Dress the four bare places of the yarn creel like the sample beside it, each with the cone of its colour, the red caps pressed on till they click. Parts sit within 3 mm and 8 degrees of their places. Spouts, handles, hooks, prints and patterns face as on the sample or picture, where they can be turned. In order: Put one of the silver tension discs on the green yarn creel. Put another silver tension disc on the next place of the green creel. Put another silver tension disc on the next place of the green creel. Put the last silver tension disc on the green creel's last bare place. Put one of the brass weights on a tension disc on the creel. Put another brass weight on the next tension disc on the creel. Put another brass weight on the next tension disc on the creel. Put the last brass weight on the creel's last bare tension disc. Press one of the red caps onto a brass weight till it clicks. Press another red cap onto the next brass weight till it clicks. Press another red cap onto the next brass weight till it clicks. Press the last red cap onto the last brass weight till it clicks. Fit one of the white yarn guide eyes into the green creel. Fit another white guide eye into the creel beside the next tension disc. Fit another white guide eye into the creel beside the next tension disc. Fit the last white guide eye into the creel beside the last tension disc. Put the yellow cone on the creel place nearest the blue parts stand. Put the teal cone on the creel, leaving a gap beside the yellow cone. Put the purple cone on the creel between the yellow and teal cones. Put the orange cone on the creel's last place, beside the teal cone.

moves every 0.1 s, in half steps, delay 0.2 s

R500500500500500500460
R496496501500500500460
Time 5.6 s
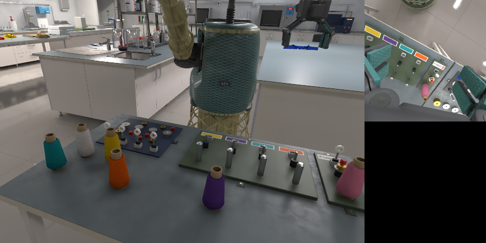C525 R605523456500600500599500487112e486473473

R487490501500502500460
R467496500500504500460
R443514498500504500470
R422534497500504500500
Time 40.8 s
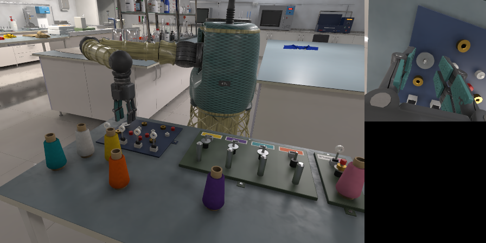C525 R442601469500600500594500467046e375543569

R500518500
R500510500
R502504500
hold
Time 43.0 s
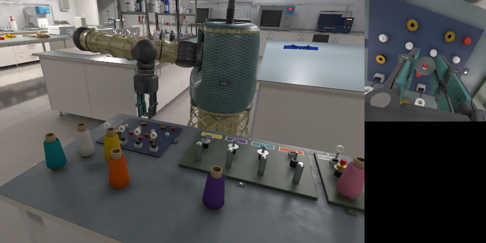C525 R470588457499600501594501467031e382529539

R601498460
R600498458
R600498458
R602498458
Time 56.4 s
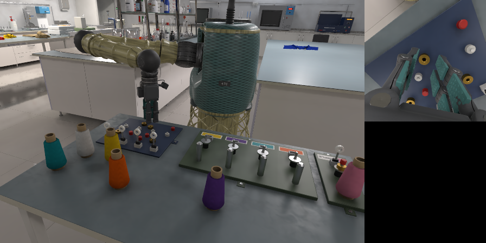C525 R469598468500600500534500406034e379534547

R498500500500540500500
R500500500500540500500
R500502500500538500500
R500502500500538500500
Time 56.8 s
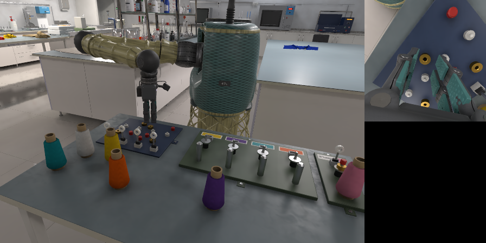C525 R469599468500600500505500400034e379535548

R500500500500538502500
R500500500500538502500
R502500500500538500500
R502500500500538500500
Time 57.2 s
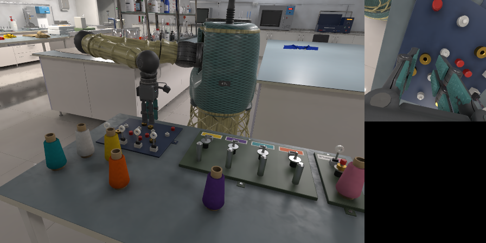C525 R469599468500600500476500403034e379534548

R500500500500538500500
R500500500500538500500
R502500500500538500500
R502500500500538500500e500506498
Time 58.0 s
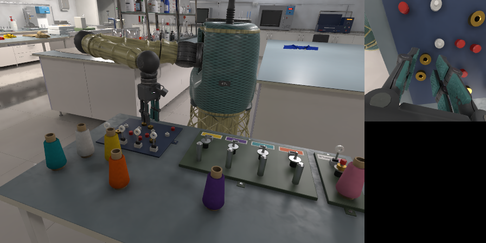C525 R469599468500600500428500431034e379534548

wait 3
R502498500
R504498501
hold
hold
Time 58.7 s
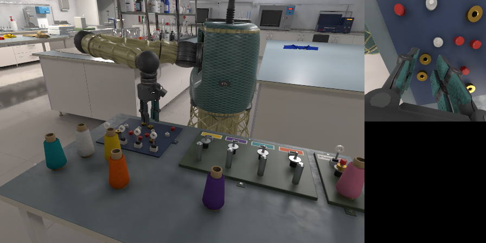C525 R469599468500600500424500435034e379534548

hold
R500508500
R498516500
R498524500
R500526500
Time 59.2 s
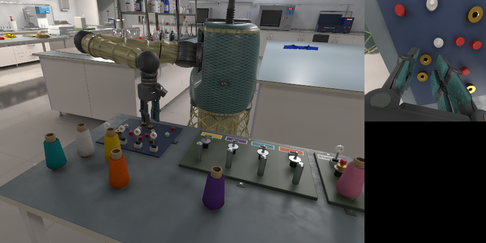C525 R469600468500600500424500435034e379534548

R502524500
R502518500
R502510500
hold
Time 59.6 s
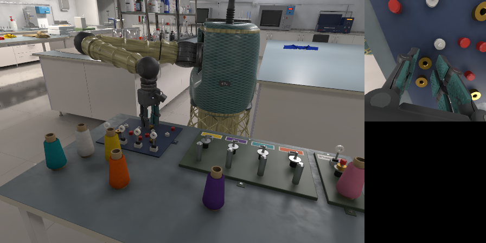C525 R468605468500600500424500435034e379536547

hold
R500500500500500500476
hold
hold
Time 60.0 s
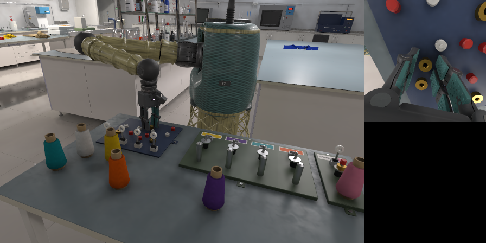C525 R469607468500600500424500435034e379536547

hold
hold
hold
R502488499
R507474498
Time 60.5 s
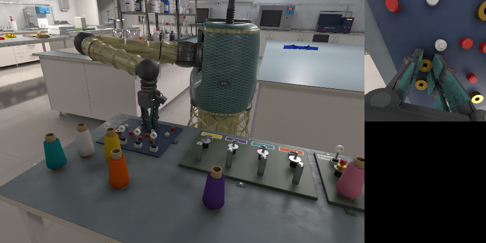C525 R468607468500600500424500435020e379536547

R521456489
R537446476
R558452459
R575462449e537462404
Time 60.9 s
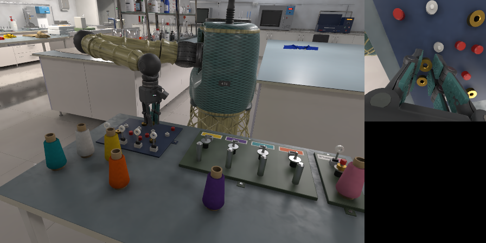C525 R471600466500600500424500435020e379534545

R582474445
R584480445
R584480445498500500500
R584480445
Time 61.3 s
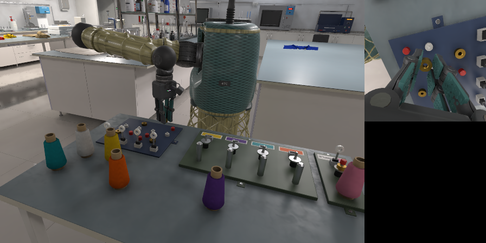C525 R487593455500600501424500435020e387525526

R584482445e559476414
R582482445e563480417
R582482445e566478422
R582482445e566478426
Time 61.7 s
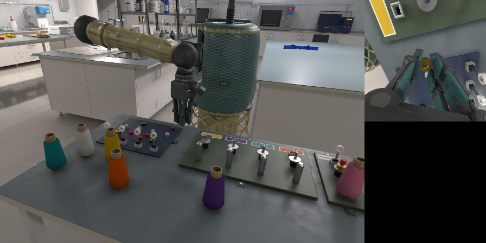C525 R505589444499600501424500435020e400517506

R572492452e562488435
R558504461
R535514476
R518518488
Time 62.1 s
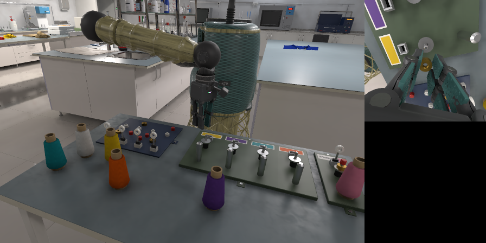C525 R522586433499600501424500435020e415513489

R505514497
hold
hold
hold
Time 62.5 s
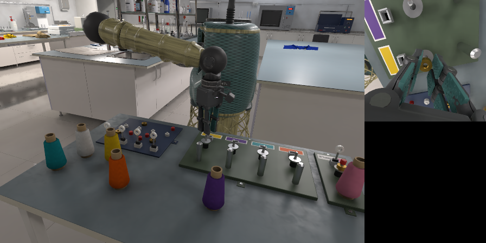C525 R525590430500600500424500435020e419514485

R500502500
R498508501
R500512502
R500514500
R500516500
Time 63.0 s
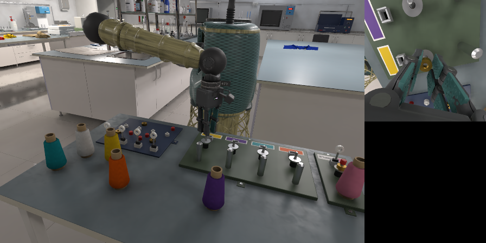C525 R525591430500600500424500435020e419514485

R500518500
R500522500
R502522500
R502518500
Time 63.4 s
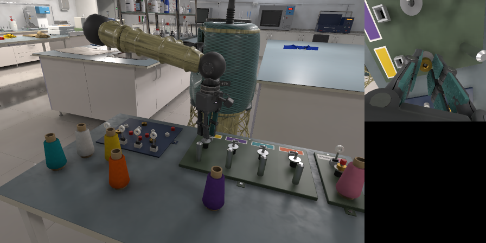C525 R525594430500600500424500435020e419516484

R500512500
R500506500
hold
hold
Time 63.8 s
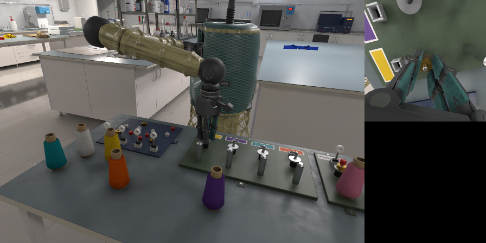C525 R525598430500600500424500435020e419517483

R500500500500500500514
hold
hold
hold
hold
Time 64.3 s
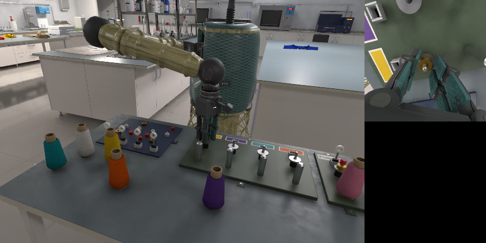C525 R525598430500600500424500435033e419518484

hold
R502486500
R502468500
R498442501e497480512
R491422502e491472520
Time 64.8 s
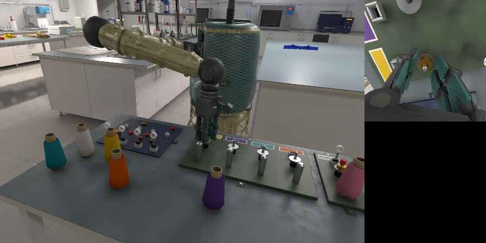C525 R525597430500600500424500435034e419517484

R470414505e476470535
R446418511
R422440515
R407464517
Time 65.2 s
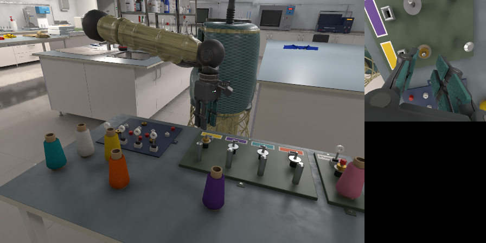C525 R522582431500600500424500435034e416511488

R398486519
R396502521e435532574
R398518519
R403534516
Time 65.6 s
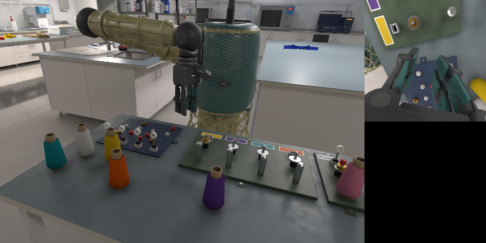C525 R503573434500600500424500435034e404511504

R415556515
R432572514
R454584509
R474582506
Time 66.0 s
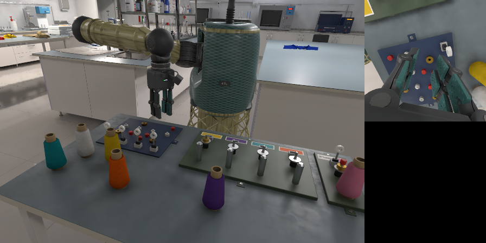C525 R482580438500600500424500435034e392519519

R489564501e494530500
R498538501
R500518500
hold
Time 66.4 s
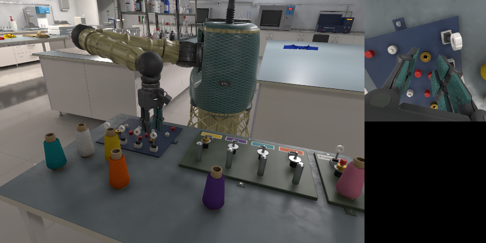C525 R475597439500600500424500435034e388527522

hold
hold
R502506500
R502516500
R502524500
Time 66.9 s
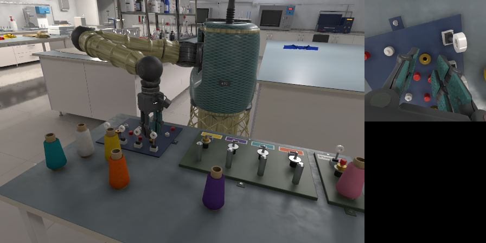C525 R474599439500600500424500435034e388528522

R502528500
R502524500
R500516500
R500508502
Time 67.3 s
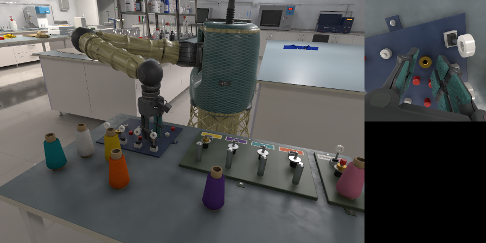C525 R475604439500600500424500435034e388529522

R501504502
R502502500
hold
R500500500500500500476
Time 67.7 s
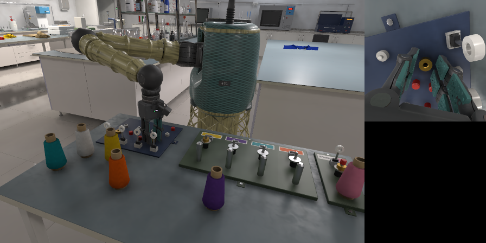C525 R475607439500600500424500435034e388530521

hold
hold
hold
hold
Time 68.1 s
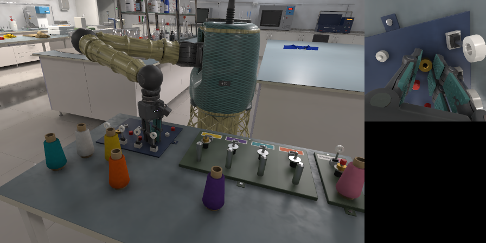C525 R475607439500600500424500435021e388530521

hold
R502486500
R504470499
R507444498
R513422497e507474498
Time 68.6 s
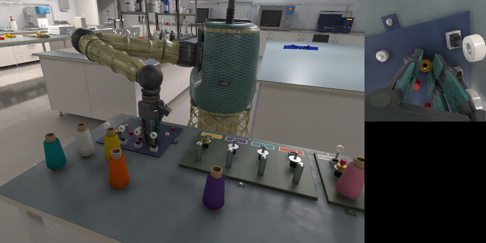C525 R475606439500600500424500435020e388530522

R526408494e514468487
R537406491e521462476
R555414485
R570426483
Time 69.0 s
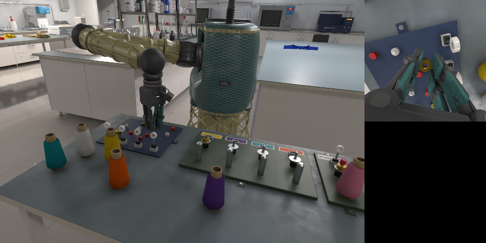C525 R477591439500600500424500435020e389525521

R586444481
R594462479
R599478476e560470427
R602490475e565476426
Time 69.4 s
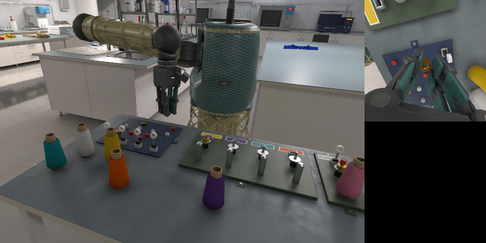C525 R492575435500600500424500435020e398514511

R603502475e566482426
R603508477e570488427
R601516476
R601522476
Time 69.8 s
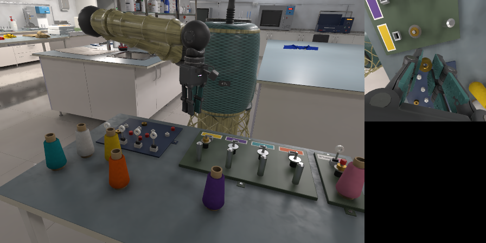C525 R513572430500600501424500435020e412508495

R599526476
R594532479
R577546481e561520448
R557558486
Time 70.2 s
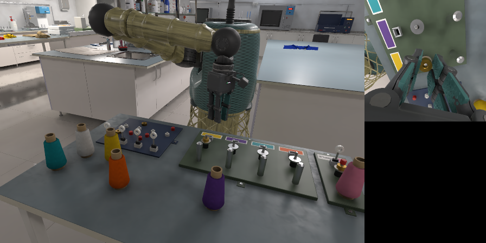C525 R535577425499600501424500435020e429506480

R531552491
R511536497
R502516500
hold
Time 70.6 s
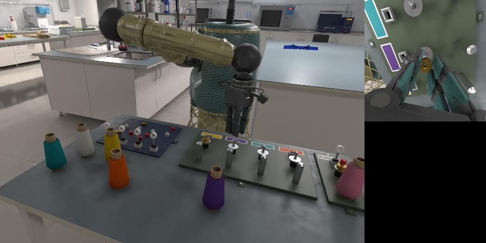C525 R548587422500600501424500435020e440511470

hold
R498506500
R498510500
R500514500
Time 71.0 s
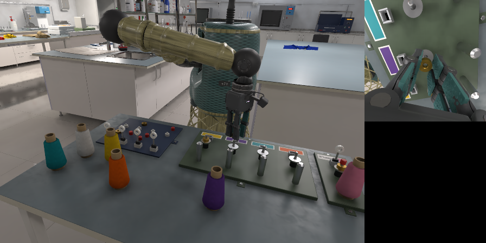C525 R549589422500600500424500435020e440512470

R500514502
R500516502
R500518500
R500524500
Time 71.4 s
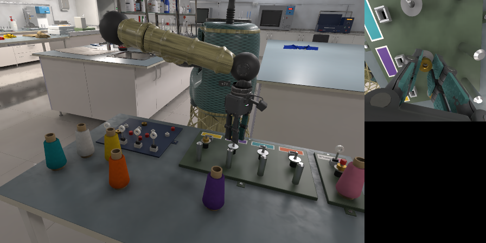C525 R548593422500600500424500435020e440513469

R500522500
R500518500
R500512500
R500508500
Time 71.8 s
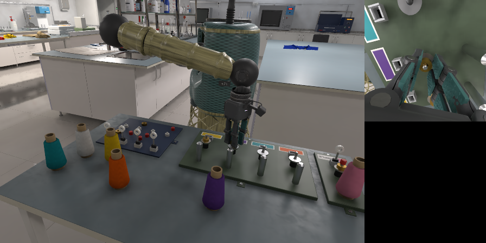C525 R548597422500600500424500435020e440515469

hold
hold
R500502500500500500514
hold
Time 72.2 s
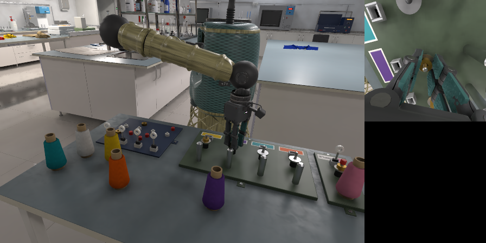C525 R548598422500600500424500435020e440516468

R500500500
hold
hold
hold
R500486500
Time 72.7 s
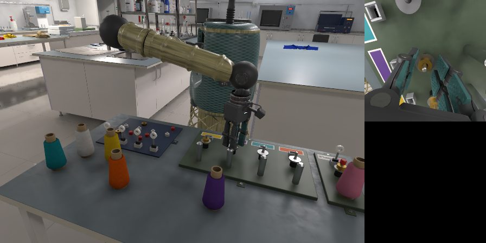C525 R548599422500600500424500435034e440516468

R500468500
R497438503e495476511
R492418508e489466520
R470418519500504500500e471464534
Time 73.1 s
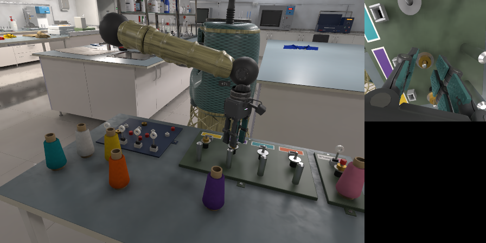C525 R548594422500600500424500435034e440514469

R446434534500508500500e448470549
R424462547500514500500e429484560
R412490554500516500500e419498566
R407510557502518500500e416510569
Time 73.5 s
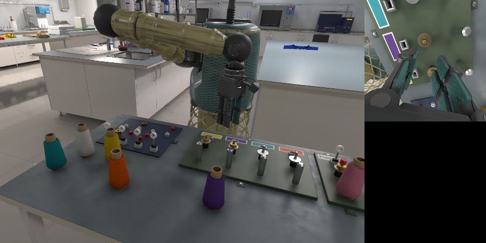C525 R540578427500600500422500438034e433507476

R407518557502518500500e417516574
R406522559502518500500e420520579
R406522559502518500500e423524581
R407524557502518500500e424528586
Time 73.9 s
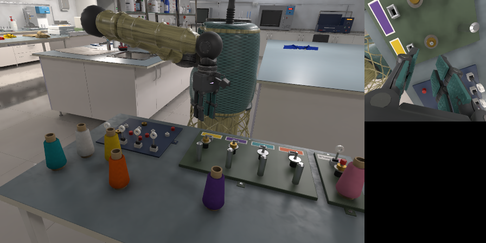C525 R520580439500600500414500449034e415508492

R407524557501518502500e425534590
R407522557500518502500
R408522559502518500500
R408522559502518500500
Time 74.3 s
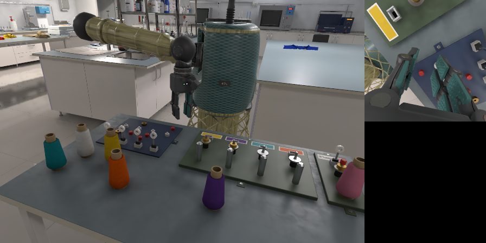C525 R499585452500600500408500461034e398515510

R407522557501518502500
R407524557501518502500
R409524555500518500500
R416528553500518500500
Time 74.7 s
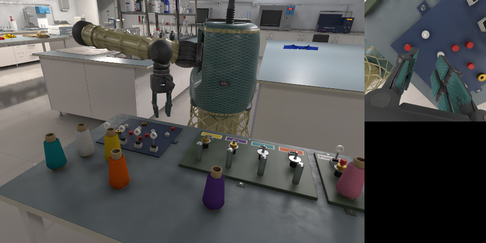C525 R479590464500600500404500474034e385523534

R426532545501516502500
R453532529501514502500
R478530513501510502500
R495518503501506502500
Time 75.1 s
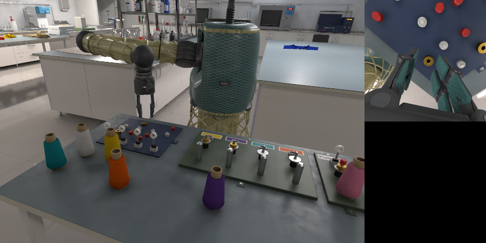C525 R462596474501600500401501486034e377535558

hold
hold
hold
R500508500
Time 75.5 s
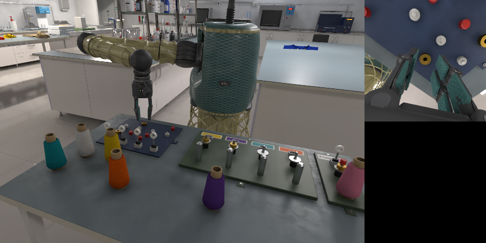C525 R461599475500600500400500490034e376537561

R500516500
R500524500
R500526500
R502524500
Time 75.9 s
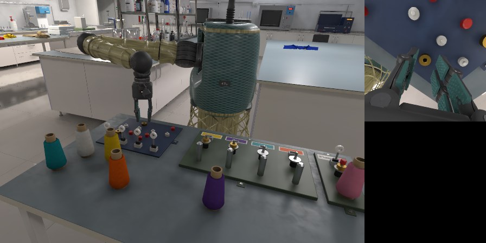C525 R460602475500600500400500490034e376538561

R502518500
R500510500
R500504500
hold
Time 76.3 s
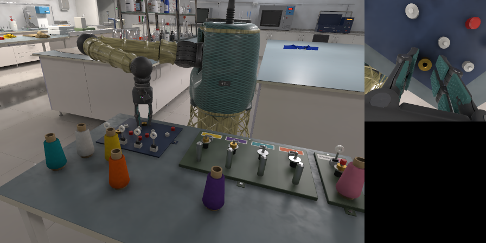C525 R461606475500600500401500490034e376538560

R502500500500500500476
hold
hold
hold
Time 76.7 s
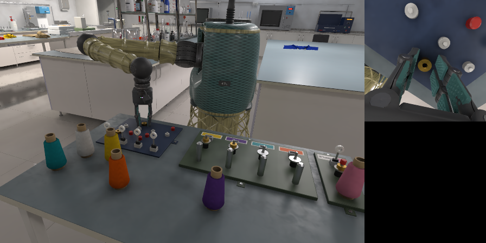C525 R460607475500600500400500490025e376539560

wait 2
R505486497e499506498
R512472493e501496488
R534458482
R560452468500500500500
